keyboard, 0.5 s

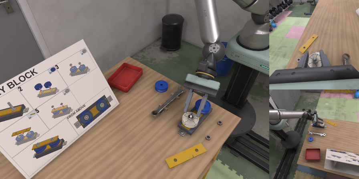R 164 569 427, -38 60 -70, -88 0 48, 34. Camera 662, -5 72 69, 100 6 0

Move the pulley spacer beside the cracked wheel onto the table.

> d2 f25 w6 q2
